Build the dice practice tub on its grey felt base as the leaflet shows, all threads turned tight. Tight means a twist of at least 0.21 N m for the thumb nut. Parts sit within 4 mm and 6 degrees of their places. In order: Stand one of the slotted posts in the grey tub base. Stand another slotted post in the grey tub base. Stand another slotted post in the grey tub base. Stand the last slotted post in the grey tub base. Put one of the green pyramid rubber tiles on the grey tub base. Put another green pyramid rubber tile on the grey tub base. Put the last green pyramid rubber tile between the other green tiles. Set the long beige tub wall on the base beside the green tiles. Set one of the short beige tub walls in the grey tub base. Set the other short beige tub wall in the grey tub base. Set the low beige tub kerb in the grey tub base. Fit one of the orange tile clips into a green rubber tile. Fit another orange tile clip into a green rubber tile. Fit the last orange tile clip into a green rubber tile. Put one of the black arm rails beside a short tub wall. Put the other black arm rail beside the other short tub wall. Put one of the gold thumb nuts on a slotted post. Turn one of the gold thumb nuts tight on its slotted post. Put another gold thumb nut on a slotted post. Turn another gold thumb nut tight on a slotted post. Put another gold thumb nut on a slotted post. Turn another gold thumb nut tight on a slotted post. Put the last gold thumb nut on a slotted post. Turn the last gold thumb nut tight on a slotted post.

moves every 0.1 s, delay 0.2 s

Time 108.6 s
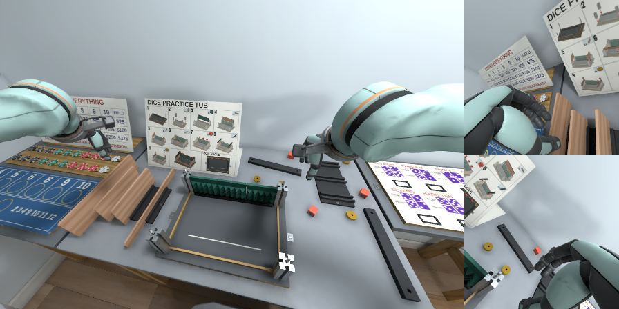C542 R544565314499600500518500598040t512513605i520566605m506566605e604506260 L406568334500600500558500419021t513478605i520444605m505444605e372523256

R551481484 L480515501500482500500
R551480484 L480515501500482501500
R550481484499501500500 L481514501500483501500
R548481485 L482512501501485500500
R546482485500501499500 L484511500501487500500
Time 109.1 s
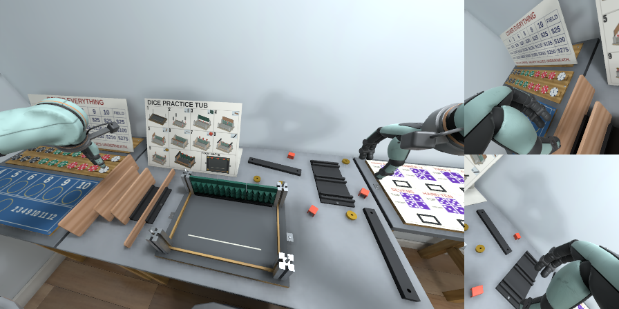C542 R574554304499600500519500598040t512513605i520566605m506566605e623513228 L393579335500600500584500446022t513478604i520444605m505443605e372524260

R540484487 L487509500500489501500
R532487489 L488509500500490501500
R523490492 L488510500500490500500
R515493495 L488511500500490500500
R507496497 L488512501500490500500
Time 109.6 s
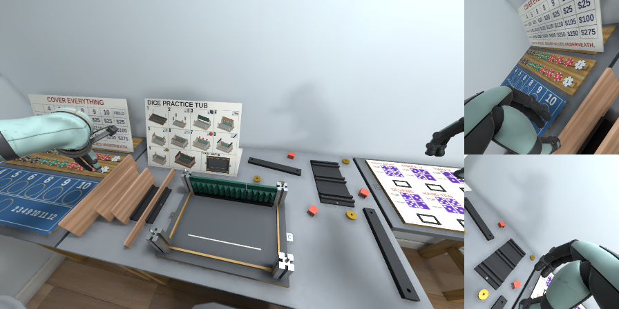C542 R594546298500600500520500598040t512513605i520566605m506566605e626519212 L386585336500600500594500466022t513478604i520444605m505443605e372526263

L489513500500491500500
L493514499500494500500
R500499499 L496512499501497500500
L498506499
L500501499500499500500
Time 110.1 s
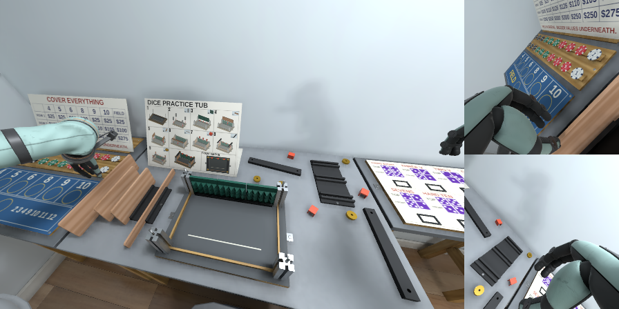C542 R596545297500600500520500598040t512513605i520566605m506566605e627520211 L381593336500600500598500479022t513478604i520444605m505443605e373528266

hold
hold
hold
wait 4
R499499499 L500502499
L500506499
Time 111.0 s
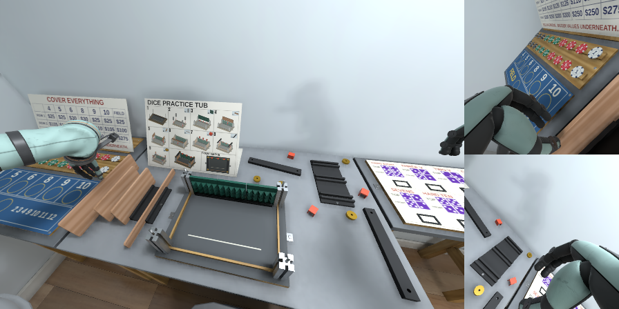C542 R596546297500600500520500598040t512513605i520566605m506566605e626520211 L381594336500600500598500480022t513478604i520444605m505443605e373528266

L499510499
L499513499t500497500i500502500m500503500
L500512499i500501500m500501500
L500509499t500493499i500503500m500503499
Lt499500500i500501500m500501500
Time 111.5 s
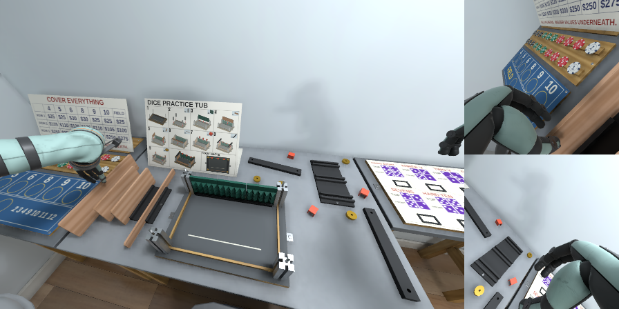C542 R596546297500600500520500598040t512513605i520566605m506566605e626520211 L381600336500600500598500480019t513476604i520445605m505445605e373530268

Lt500496499i500502499m500503499
L500498499t500501500i500501500m500501500
Lt500498500i500501500
Lt500501501m500501501
L500499499t500497500i500504500m500504500
Lt500497500
Lt500496500i500504500m500505500
Lt500496500i500504500m500504500
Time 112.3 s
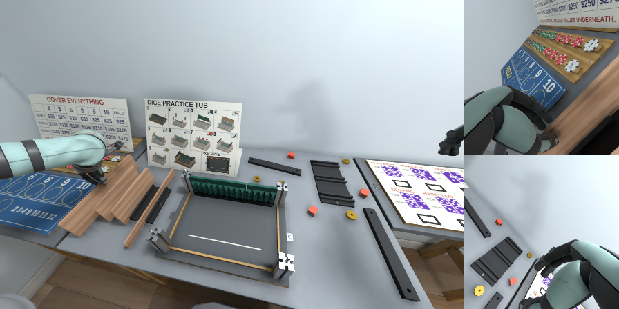C542 R596546297500600500520500598040t512513605i520566605m506566605e626520211 L381601336500600500598500480013t513473604i520447605m505448605e373530268

Li500504500m500504500
Lt500496500i500504500m500505500
Lt500501500i500505500m500500499
Lt500497499i500501500m500501499
Lt501492497i499502499m500503498
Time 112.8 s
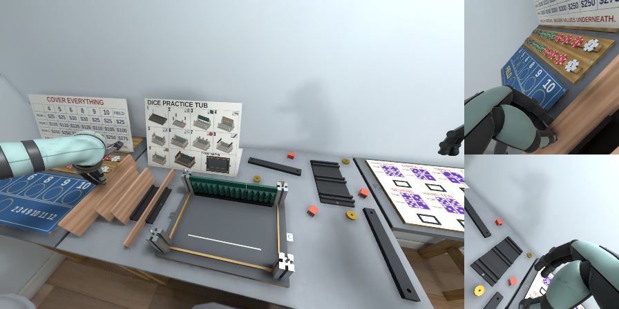C542 R596546297500600500520500598040t512513605i520566605m506566605e626520211 L381601336500600500598500480003t513470605i520453605m506454606e373530268

Lt501487495i499503498m499505498
Lt501487496i499505498m499506498
Lt501488496i499505498
Lm500506497
hold
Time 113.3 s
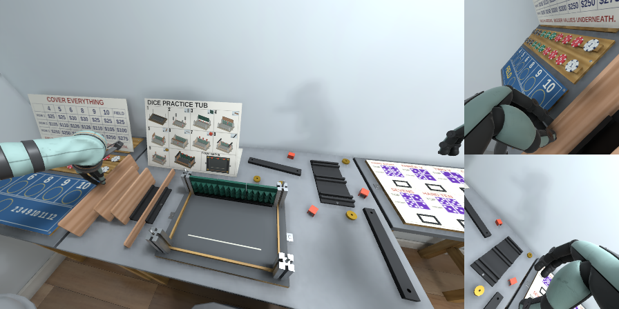C542 R596546297500600500520500598040t512513605i520566605m506566605e626520211 L381601336500600500598500480001t513468604i520454605m505454605e373530268

hold
L500492499
L500484499
L500475499
L500467499
L501461499
L501459498500500501500
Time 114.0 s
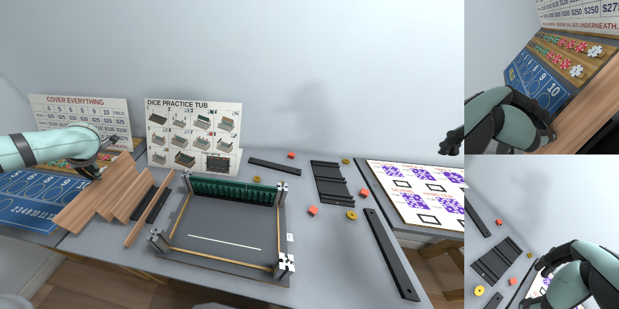C542 R596546297500600500520500598040t512513605i520566605m506566605e627520211 L381592336500600500598500480001t513468604i520454605m506454605e373528266

L501461498
L503465499500501500500
L507467499500503500500
L512470499500505500500
L519478498500508500500
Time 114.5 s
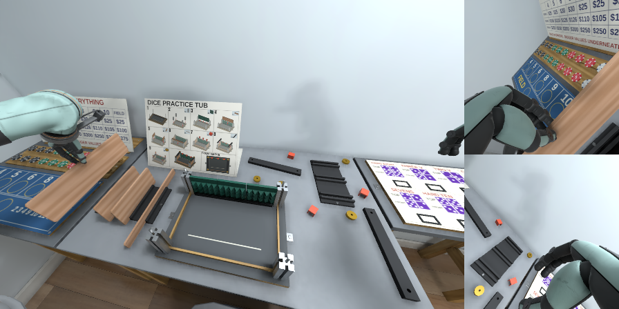C542 R596546297500600500520500598040t512513605i520566605m506566605e626520211 L382574336500600500598500479001t513468604i520454605m506454605e373525263

L527486498500510500500
L535492497500513500500
L541494497500516500500
L545495497500518500500e505498512
L546495497500518500500
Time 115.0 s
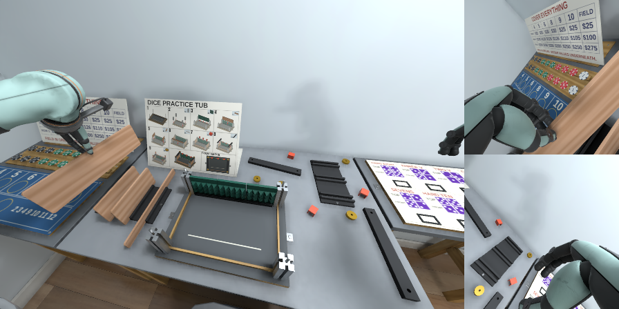C542 R596546297500600500520500598040t512513605i520566605m506566605e626520211 L396565335499600500592501460001t513468604i520454605m506454605e373524265

L547494497499518499500
L547495497499518499500
L547495497500519499500
L547495497500519499500
L546495497500518500500
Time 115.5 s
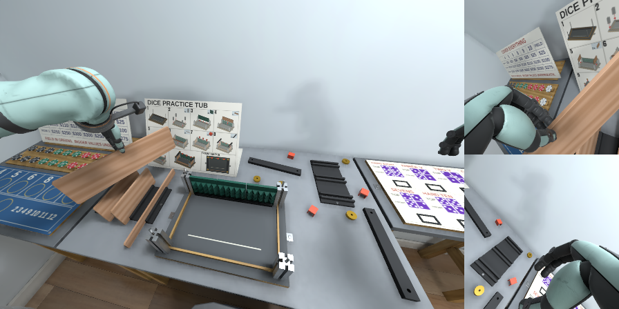C542 R596546297500600500520500598040t512513605i520566605m506566605e626520211 L422563334499600500572501431001t513468604i520454605m506454605e377524273

L547494497500518500500
L547494497499518499500
L546495497499519499500
L546495497500519499500
L546495497500518499500
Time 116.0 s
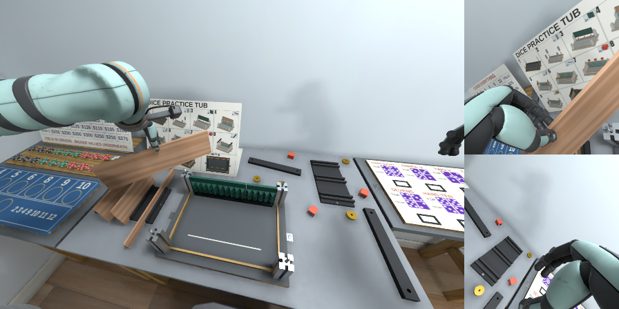C542 R596546297500600500520500598040t512513605i520566605m506566605e626520211 L448561333499600500544500410001t513468604i520454605m506454605e386523287

L546494497500518499500
L546494497500518499500
L546495497500518499500
L544495497500518499500
L539496497500516499500
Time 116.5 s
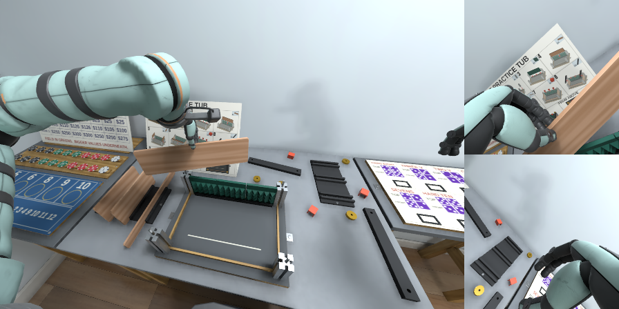C542 R596546297500600500520500598040t512513605i520566605m506566605e626520211 L474559331499600500510500400001t513468604i520454605m506454605e400523300

L533498497500513499500
L526506498500511500500
L519516499500509500500
R499498499 L511523499500505499500e508525509
L505525499500502499500
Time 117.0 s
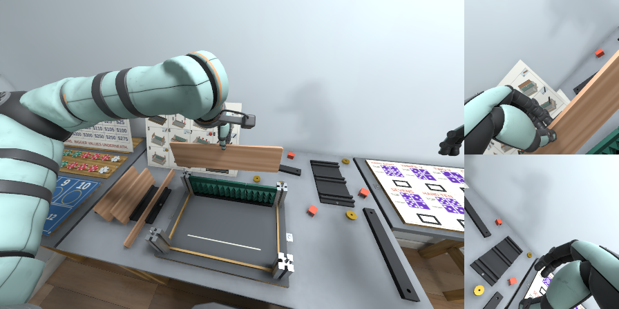C542 R596546297500600500520500598040t512513605i520566605m506566605e626520211 L493560330498600499484499401001t513468604i520454605m506454605e414527309

L501521499
L499515499
L498507499
hold
L499498499
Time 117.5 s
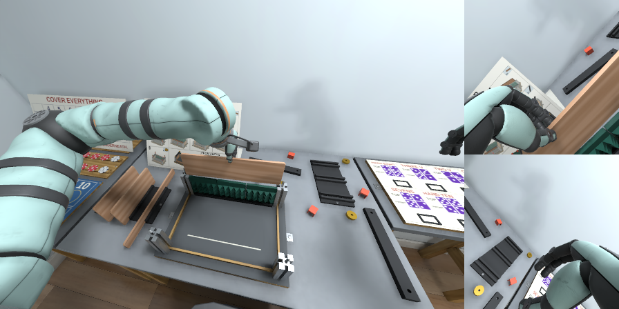C542 R596545297500600500520500598040t512513605i520566605m506566605e626520211 L495572330499600499480499402001t513468604i520454605m506454605e417536311

hold
L499499499501501500500
hold
L499500499502501499500
L499500499502502499500
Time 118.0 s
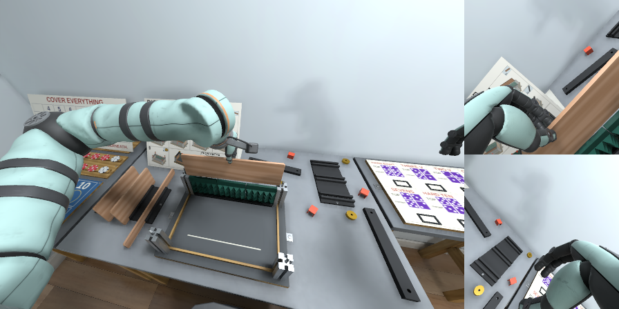C542 R596546297500600500520500598040t512513605i520566605m506566605e626520211 L495572330499600500480500402001t513468604i520454605m506454605e416537311

L499500500502502499500
hold
hold
hold
L499500499
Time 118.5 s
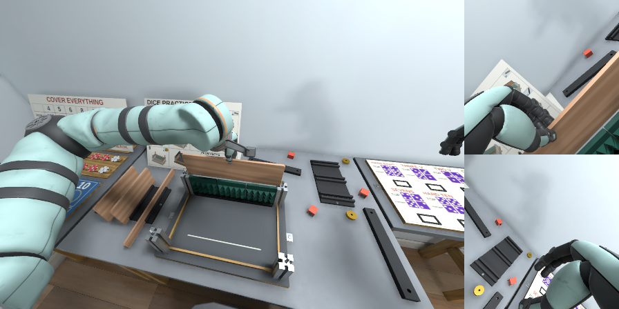C542 R596546297500600500520500598040t512513605i520566605m506566605e626520211 L495573331500600503477503403001t513468604i520454605m506454605e415539311

L499502499
L499503498
L499504498
L499505499
L499504499
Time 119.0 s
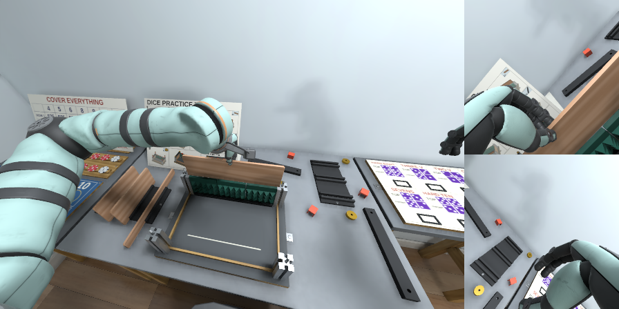C542 R596546297500600500520500598040t512513605i520566605m506566605e626520211 L495575331500600503477503403001t513468604i520454605m506454605e415540311

L499501499
hold
hold
L499503499
L499508499
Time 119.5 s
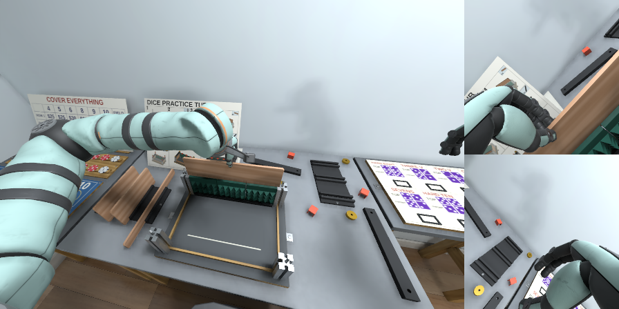C542 R596546297500600500520500598040t512513605i520566605m506566605e626520211 L495576331500600503477503403001t513468604i520454605m506454605e415541312

L499512499
L499514499501499500500
L499512499
L499509499500500500500
L499504499
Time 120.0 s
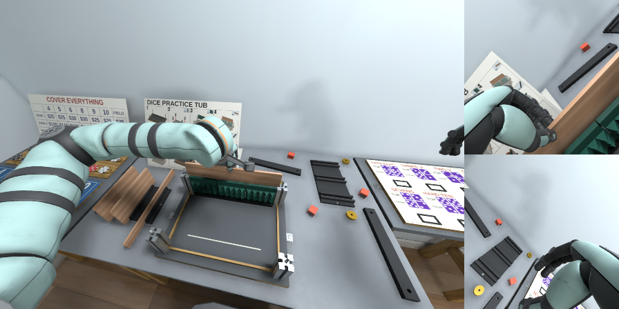C542 R596546297500600500520500598040t512513605i520566605m506566605e626520211 L495583331500600504478504402001t513468604i520454605m506454605e415544312

hold
hold
hold
hold
hold
